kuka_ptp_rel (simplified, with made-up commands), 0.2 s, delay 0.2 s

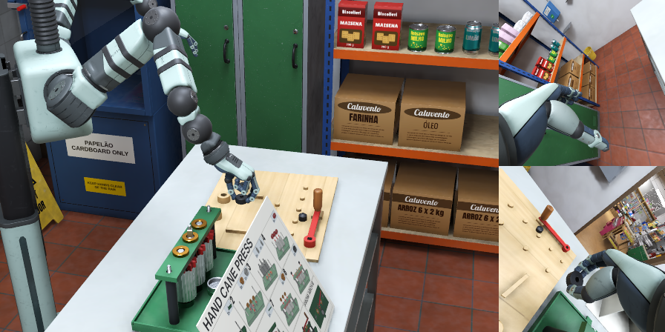R joints 131 6 -66 116 -46 12 2, 404 -516 154, 0 -1 -100, 83 -56 0, 22, tips 13 21 104, 20 56 105, 5 56 105, -8 36 46. L joints 151 54 44 119 60 0 -31, 490 277 246, 0 0 -100, -100 0 0, 81, tips 13 10 103, 18 -89 104, 3 -89 105, -11 -90 102. Torso joints 787. Base. Camera -88 -1901 1013, 31 83 -47, 93 -36 -3

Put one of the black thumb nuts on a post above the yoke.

R: PTP_REL {A1 4.02, A2 8.28, A3 -4.79, A4 -5.89, A5 -9.92, A6 -10.52, A7 -16.67}
R: GRIP(7.6)
L: PTP_REL {A1 -0.12, A2 -0.02, A3 -0.04, A4 -0.17, A5 -0.09, A6 -0.01, A7 -0.13}
